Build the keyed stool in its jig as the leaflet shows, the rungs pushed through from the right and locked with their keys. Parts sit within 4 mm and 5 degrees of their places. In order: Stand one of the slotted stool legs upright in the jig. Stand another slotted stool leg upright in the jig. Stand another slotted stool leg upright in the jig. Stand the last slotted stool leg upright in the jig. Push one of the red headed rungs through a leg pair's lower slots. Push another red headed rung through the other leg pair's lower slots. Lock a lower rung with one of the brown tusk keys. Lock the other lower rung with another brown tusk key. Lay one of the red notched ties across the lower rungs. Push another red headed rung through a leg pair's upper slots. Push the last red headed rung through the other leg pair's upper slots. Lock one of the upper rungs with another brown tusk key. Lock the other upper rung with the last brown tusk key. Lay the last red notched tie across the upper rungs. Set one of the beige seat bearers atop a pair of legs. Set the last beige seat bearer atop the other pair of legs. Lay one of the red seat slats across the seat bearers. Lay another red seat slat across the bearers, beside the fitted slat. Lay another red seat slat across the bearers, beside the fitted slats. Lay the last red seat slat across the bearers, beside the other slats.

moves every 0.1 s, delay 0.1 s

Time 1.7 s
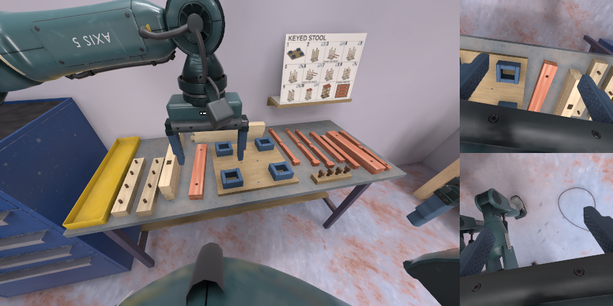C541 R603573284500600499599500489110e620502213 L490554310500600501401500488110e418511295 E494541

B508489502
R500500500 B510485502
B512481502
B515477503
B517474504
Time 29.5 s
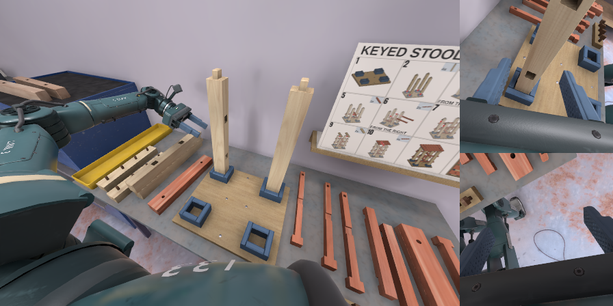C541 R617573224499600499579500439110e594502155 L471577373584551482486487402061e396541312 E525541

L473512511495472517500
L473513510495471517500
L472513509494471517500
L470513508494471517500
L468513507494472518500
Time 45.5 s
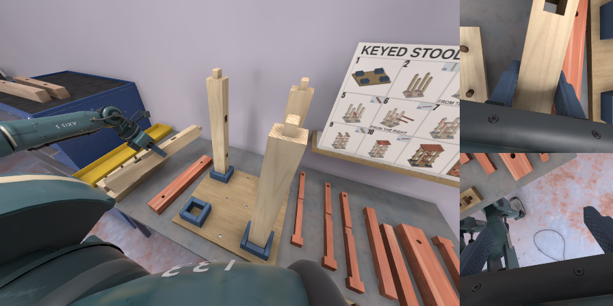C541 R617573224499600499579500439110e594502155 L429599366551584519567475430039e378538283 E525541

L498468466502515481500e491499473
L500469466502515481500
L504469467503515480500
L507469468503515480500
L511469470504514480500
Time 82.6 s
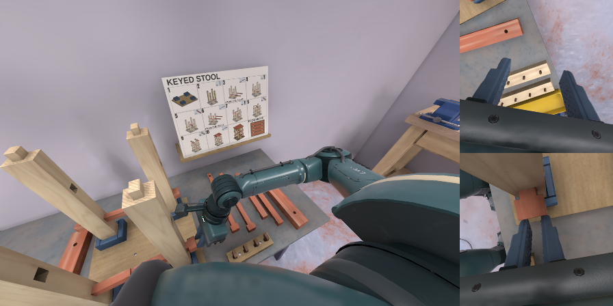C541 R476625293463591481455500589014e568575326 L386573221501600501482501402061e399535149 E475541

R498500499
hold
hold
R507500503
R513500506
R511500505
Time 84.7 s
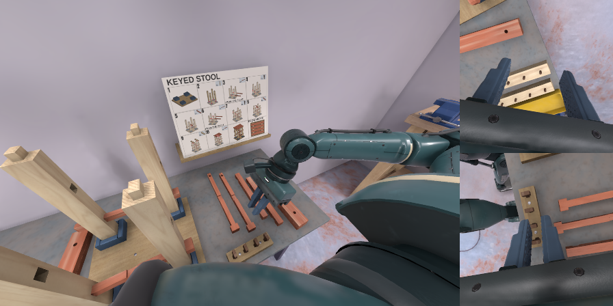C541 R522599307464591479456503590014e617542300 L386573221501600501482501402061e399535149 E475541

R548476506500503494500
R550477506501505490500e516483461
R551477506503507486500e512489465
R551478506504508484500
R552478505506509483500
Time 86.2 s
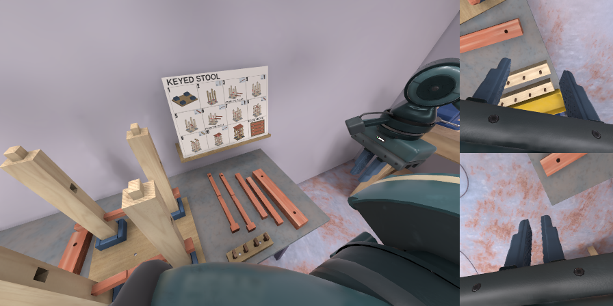C541 R579573314501600500478500598014e628528257 L386573221501600501482501402061e399535149 E475541

hold
B498497500
B494493500
B490486500
B486481500
B482475501
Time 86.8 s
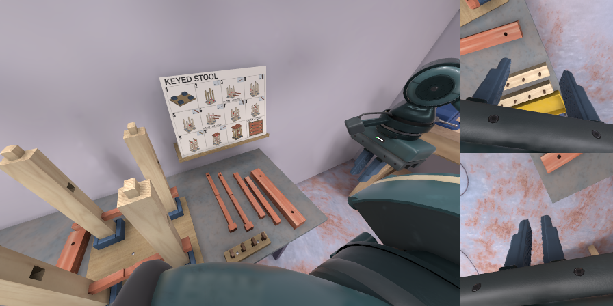C541 R580572314501600500478500598014e629528257 L386573221501600501482501402061e401535149 E475541

B479472501
B477468501
B474465500
B473463500
B472463500
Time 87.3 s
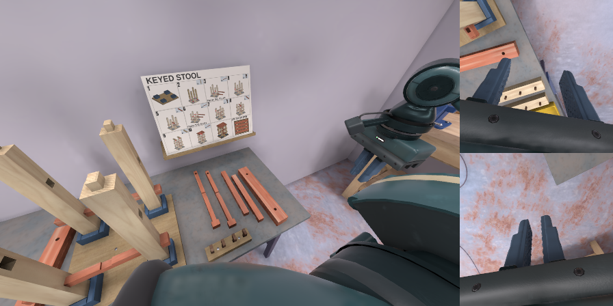C541 R579573314501600500478500598014e630528257 L386573221501600501482501402061e401535148 E475541

B472462501
B473463501
B474464501
B476467500
B478470500
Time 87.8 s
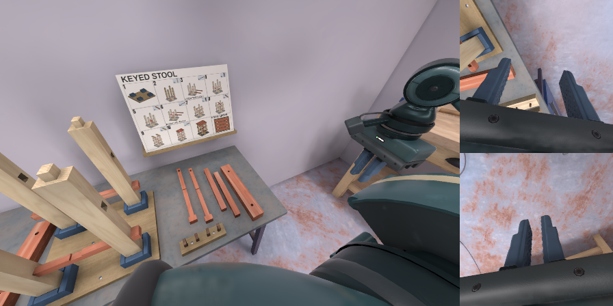C541 R579573314501600500478500598014e629528257 L386573221501600501482501402061e401535148 E475541

B481474500
B485479501
B489485501
B492490500
hold
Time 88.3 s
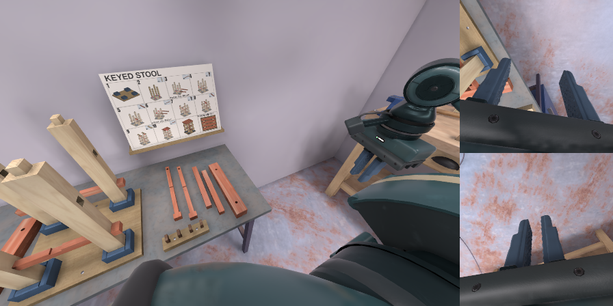C541 R579573314500600500478500598014e628528257 L386573221501600501482501402061e399535149 E475541

hold
hold
hold
hold
hold
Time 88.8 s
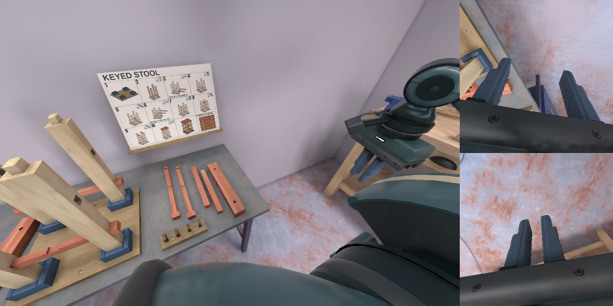C541 R579573314501600500478500598014e628528257 L386573221501600501482501402061e399535149 E475541

hold
E501500
E516500
E544500
E578500
E606500
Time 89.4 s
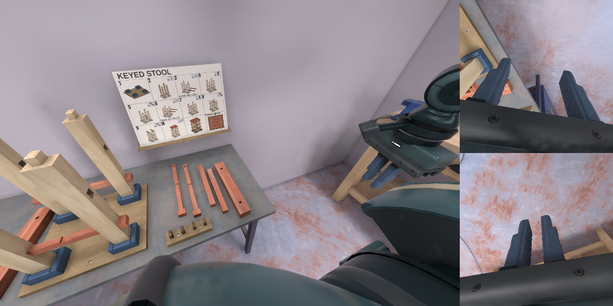C541 R590573303501600500492500600014e630528240 L386573237501600501468501405061e389535164 E483541

E620500
E614500
E589500
hold
hold
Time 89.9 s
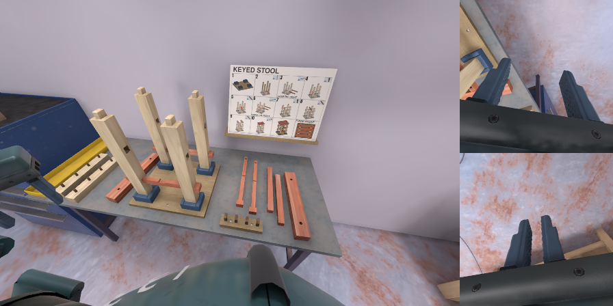C541 R615573248501600500543500590014e618528173 L406573294501600500425501434061e371535230 E513541

hold
hold
hold
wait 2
L511509503499498500483
L524518506497495499500
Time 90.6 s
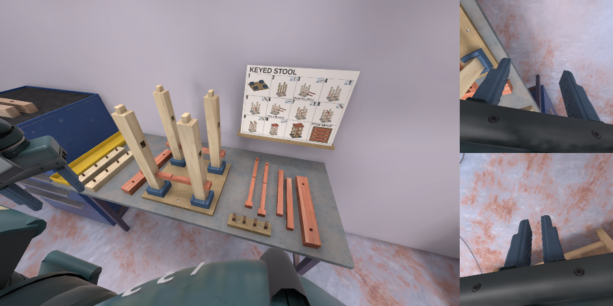C541 R616573245501600500546500589014e616528170 L408573297501600500423501436061e371535235 E515541

L536526509495493498500
L543529509494492498500
L547530508494492499500
L548529508495491499500
L549528508496491500500
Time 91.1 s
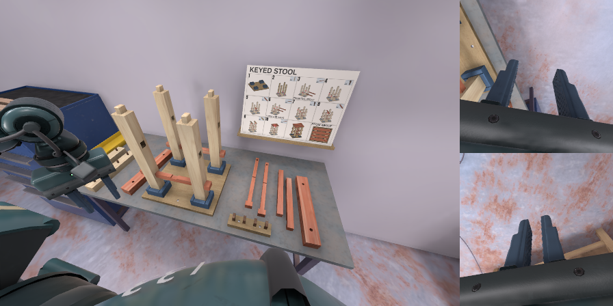C541 R616573244501600500546500589014e616528170 L429587302504600491432496427044e371536260 E515541

L548527508497491501500
L548526508499492503500
L548525508500492505500
L549524509502491506500e542524561
L549525510503491508500e548523558
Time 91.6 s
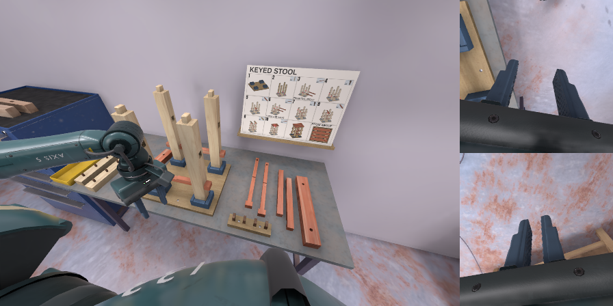C541 R616573244501600500546500589014e616528170 L454601307500599488444490418044e385549293 E515541

L548524512505492509500e554523552
L548524512506493510500e561523546
L547523513508493511500e564520539
L546524514509493512500e567516532
L546524516510493512500e570506527
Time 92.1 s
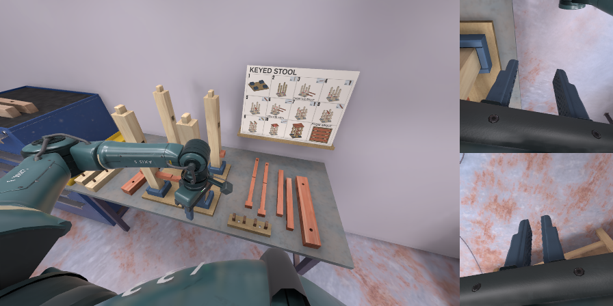C541 R616572244501600500546500589014e616528170 L478613314482598496459489409044e417559317 E515541

L545524517510494512500e572495522
L544525518511494512500e573494515
L542525518511494512500
L534523516509496509500
L524519512506497506500
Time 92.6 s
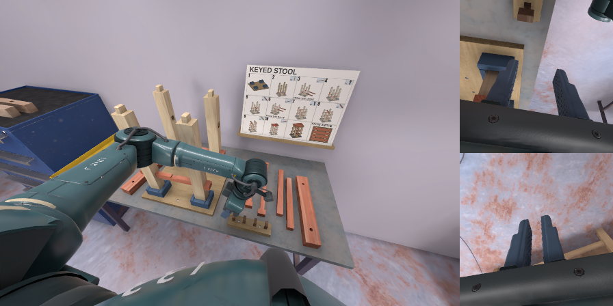C541 R616572244501600500546500589014e616528170 L501626323460591510471498404044e452560323 E515541

L512511506
L504504502
hold
L500500500500500500500
L500500500
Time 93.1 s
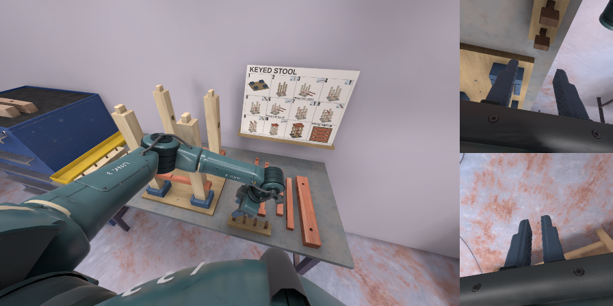C541 R616572245501600500546500589014e616528170 L505630326457589513473500404044e457562322 E515541

hold
hold
hold
L499512499499499499500
L499524498499497499500
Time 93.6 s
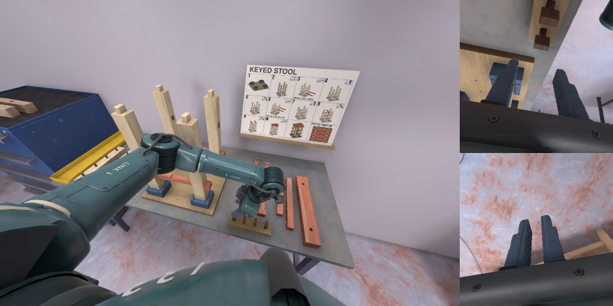C541 R616572245501600500546500589014e616528170 L505631326457589512474500403044e457562322 E515541

L498531498
L500528499
L500522499
L500515500
L500508501
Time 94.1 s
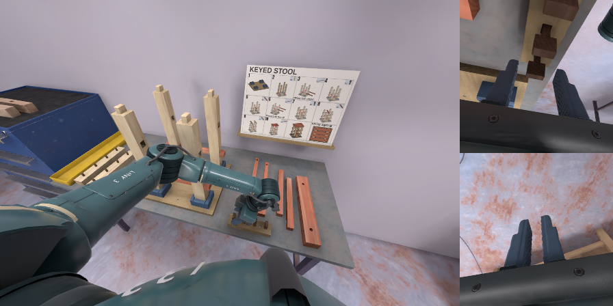C541 R616572244501600500546500589014e616528170 L505644325457589511476500403044e458569319 E515541

hold
hold
L500500499499500500460
L500500500499500500460
L500500500500500500461
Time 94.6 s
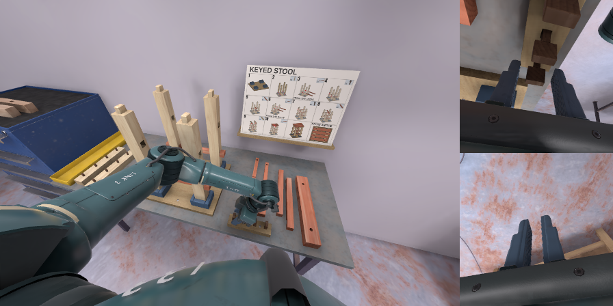C541 R616572244501600500546500589014e616528170 L505645325457590510476499403030e459569319 E515541

hold
hold
hold
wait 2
L500488500
L499477500500499500500
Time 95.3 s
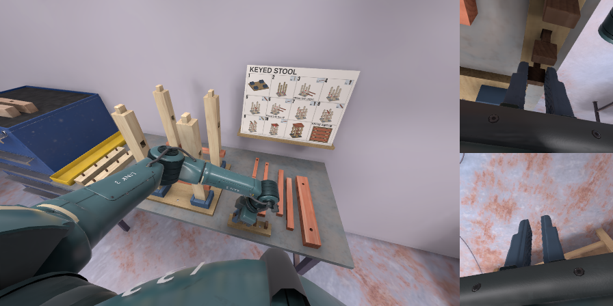C541 R616572244501600500546500589014e616528170 L505645325457590510476499403021e458568319 E515541

L497473499501495498500
L492477496502491496500
L481483491503485493500
L468488485503480491500
L458492480502477490500
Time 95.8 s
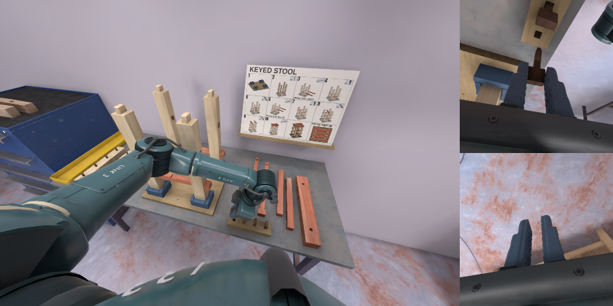C541 R616572245500600500546500589014e616528170 L499633322463592507492505400021e444564322 E515541

L453492478501477490500
L452492478500477490500
L451491478498477491500
L450490479497476491500
L450488480497476492500
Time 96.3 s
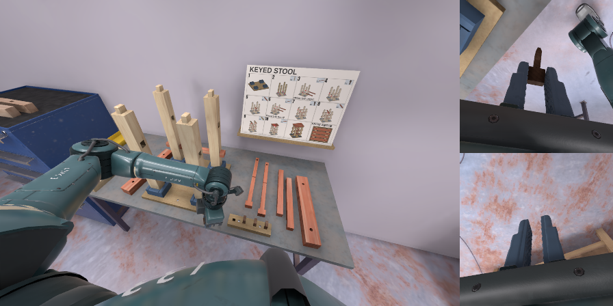C541 R616572244500600500546500589014e616528170 L475629311480598496534503406021e409561312 E515541

L451487482497476493500
L451485483496476494500
L452484486495476494500
L453483488495476495500
L454481491495476496500
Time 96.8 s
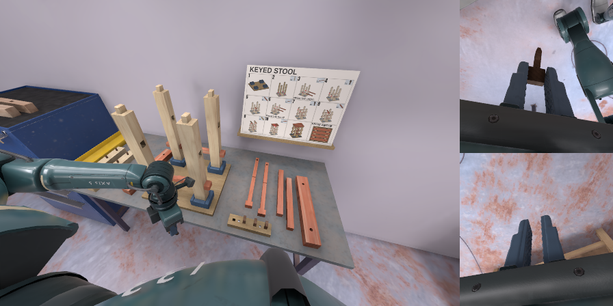C541 R616572244501600500546500589014e616528170 L450621301497599485570491429021e380549285 E515541

L455480493495476496500
L457479498495475497500
L458478501495475498500
L460478504494476499500
L462478508494476499500
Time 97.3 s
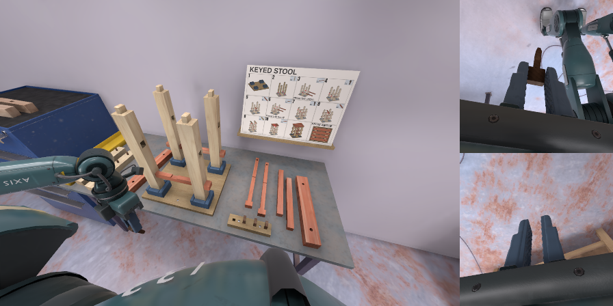C541 R616572244501600500546500589014e616528170 L427610299512597479593481468021e370535257 E515541

L464478512494475499500e498495476
L466477516495475500500
L468478520495475501500
L470479524494475501500
L472480529495476501500
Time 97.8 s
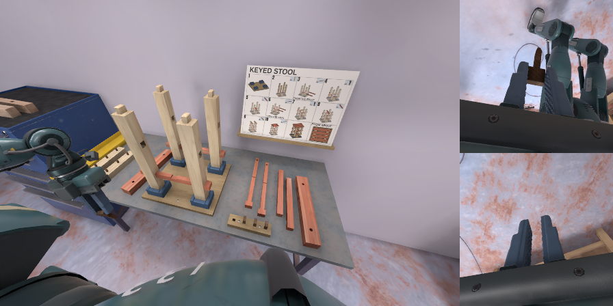C541 R616573245501600500546500589014e616528170 L409599306524594478597479513021e370534250 E515541

L475481533495476501500
L478483537495475502500
L481486541495475502500
L485489545495475502500
L488492549495475501500
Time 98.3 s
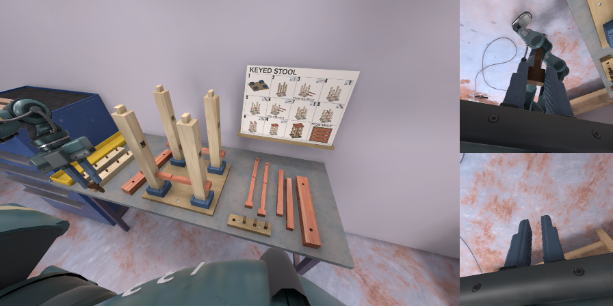C541 R616573244501600500546500589014e616528170 L397589325532593481581483556021e371537263 E515541

L493497552495475501500
L497502555495476501500
L504510554495476501500
L511518552495476501500
L519527543494478500500
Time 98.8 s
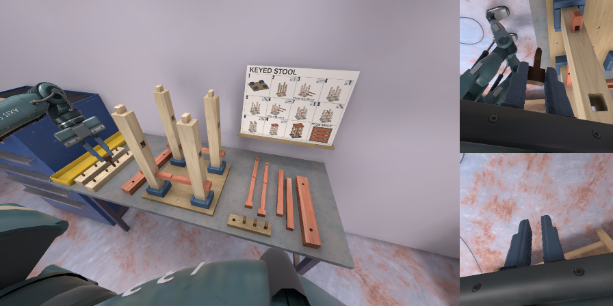C541 R616573244501600500546500589014e616528170 L395590352540591487549491587021e380544286 E515541

L524534533494482500500e521512529
L524535518495486499500e513510518
L520528507497491499500e505506505
L512517500
L504505500500499500500
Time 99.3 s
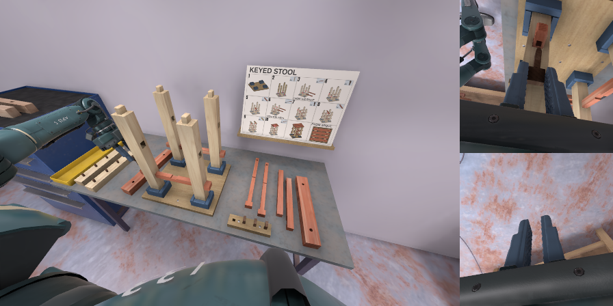C541 R616573244501600500546500589014e616528170 L406605363544589490525499597021e386549294 E515541

hold
L500500500
hold
L502503498
L503505497
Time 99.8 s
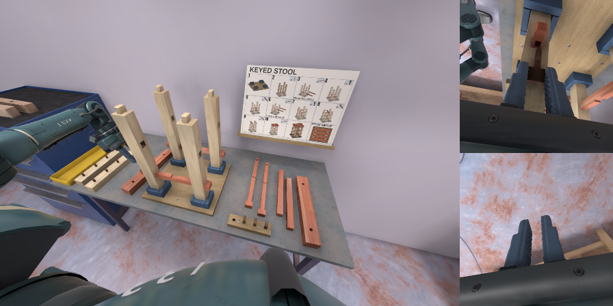C541 R616572244501600500546500589014e616528170 L406605363544589490525499597021e385549294 E515541

L502508498
L501510499
L501512500
L500513500
L500517500
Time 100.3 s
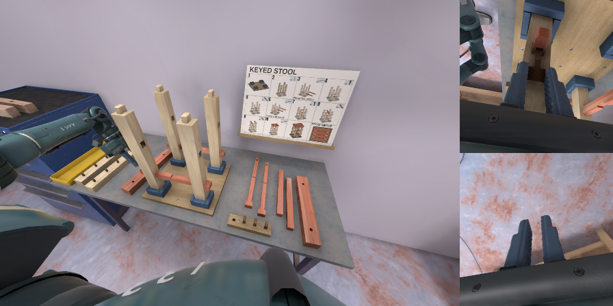C541 R616572245501600500546500589014e616528170 L407611363544589490525499597021e386550294 E515541

L500519500
L500517500
L500513500
L500508500
hold
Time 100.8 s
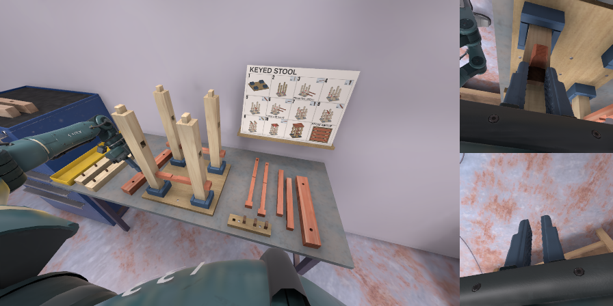C541 R616573245501600500546500589014e616528170 L407617363544589490525499597021e387553295 E515541

hold
L500502500
L500501500499500501516
hold
hold
hold
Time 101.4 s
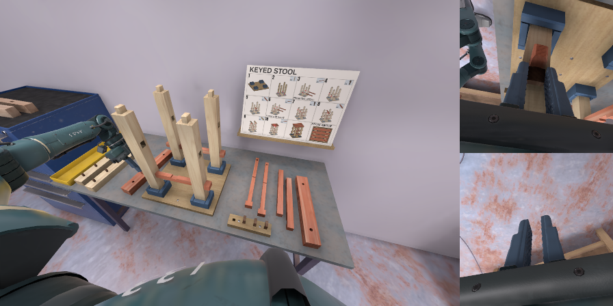C541 R616573245501600500546500589014e616528170 L407617363544589489525500597021e387553295 E515541

hold
hold
L500499500
hold
hold
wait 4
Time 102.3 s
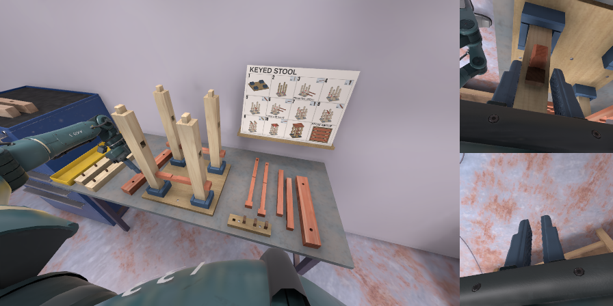C541 R616572244501600500546500589014e616528170 L407618363544589489525500597037e387553295 E515541

L499499500
hold
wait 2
L491490503
L482480504
L476477499503496499500
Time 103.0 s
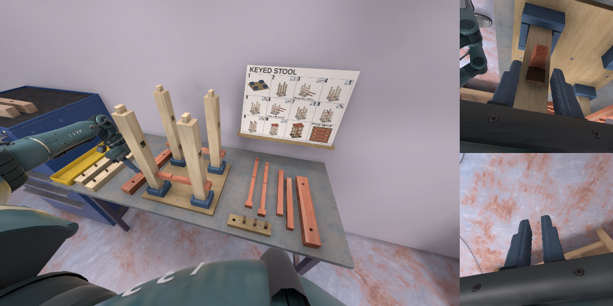C541 R616572244501600500546500589014e616528170 L404615363544589489525500597037e387551296 E515541

L476484489506492500507
L484497478509487500500
L497509471511484500500
L508515465512483500500
L519515462512483500500
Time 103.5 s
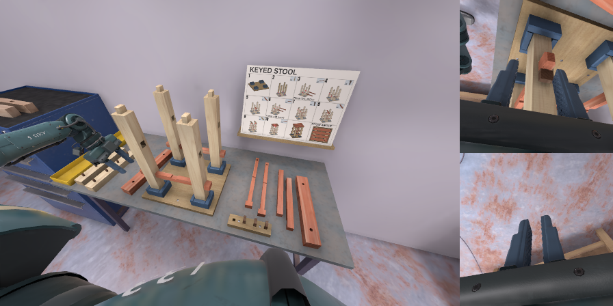C541 R616572244501600500546500589014e616528170 L397612354543589511505486599044e374542273 E515541

L530514461510485499500
L538513464508489498500
L544512468505493498500
L549510472503497498500
L552508476501500498500
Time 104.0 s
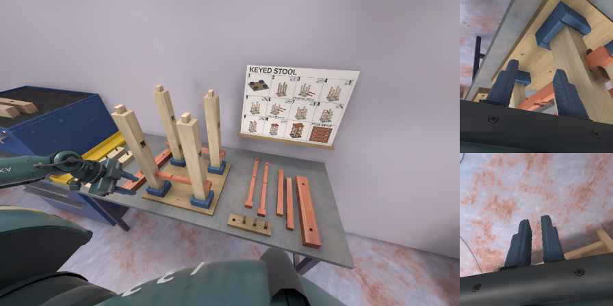C541 R616572245501600500546500589014e616528170 L415619337540586532485472595044e371532259 E515541

L553507480499502498500
L554507482497503498500
L554506484496504498500
L555505486496505498500
L557505487496506498500
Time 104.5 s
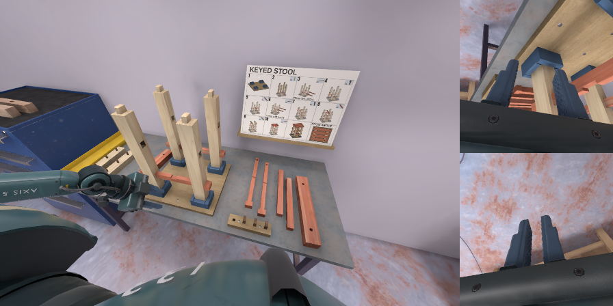C541 R616572245501600500546500589014e616528170 L443623327544586528488475596044e373540269 E515541

L556505489495507498500
L557505490495507498500e518532536
L556504491495508498500
L557504492495508498500
L556504493494508498500
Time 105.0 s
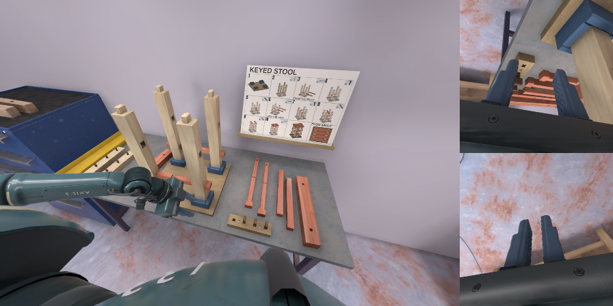C541 R616573245501600500546500589014e616528170 L473625322549586514501483599044e382557287 E515541

L556504495494508499500
L557503496494508499500e542526536
L557504496495508498500e545523533
L557504497495508498500e548520530
L555505497495508499500
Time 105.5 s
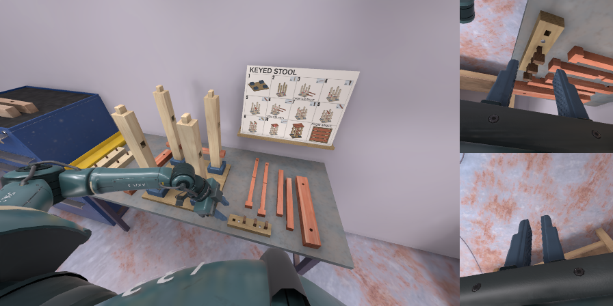C541 R616573244501600500546500589014e616528170 L502628320553585498514493599044e404571305 E515541

L551505498495507499500
L540506499497505499500
L528504501498503499500
L513502501
hold
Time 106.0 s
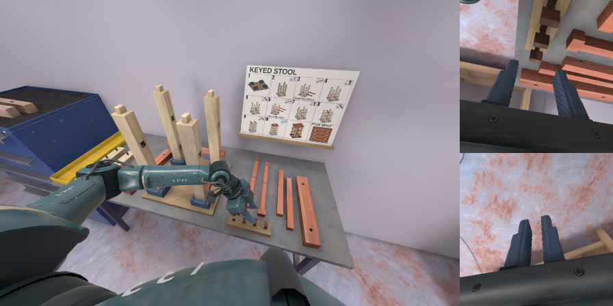C541 R616573244501600500546500589014e616528170 L523630320553584487524500597044e421576311 E515541

hold
hold
hold
L500512499
L501524499501500500500
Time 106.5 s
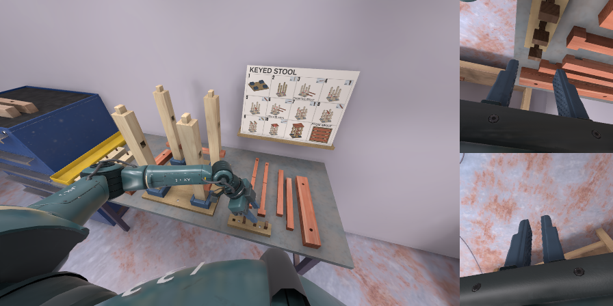C541 R616573245501600500546500589014e616528170 L524631321553584487524499597044e421577311 E515541

L501531499
L501529500
L500523500
L500517500
L500508500
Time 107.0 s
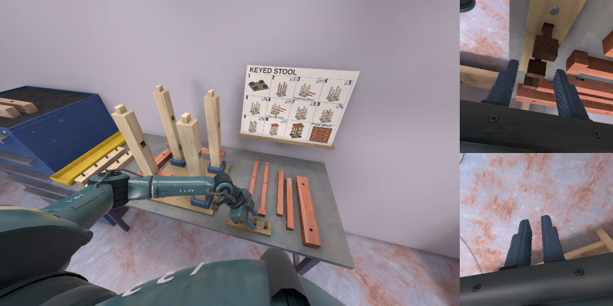C541 R616573244501600500546500589014e616528170 L524645320553584488524499597044e424583308 E515541

hold
L500500500
L500500500500500500460
L500500500500500500460
L500500500500500500460
L500500500500500500467
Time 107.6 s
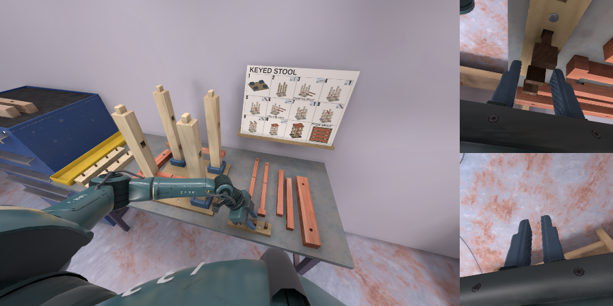C541 R616573244501600500546500589014e616528170 L524645320553584488524499597028e424583308 E515541

hold
hold
hold
hold
L500488500e498492505
L500476500
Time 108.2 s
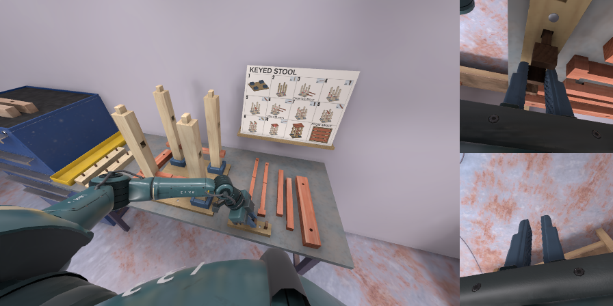C541 R616573244501600500546500589014e616528170 L524644320553584488524499597021e423582309 E515541

L498467500
L493464497
L482461493500501499500
L471462489
L461466487501501498500
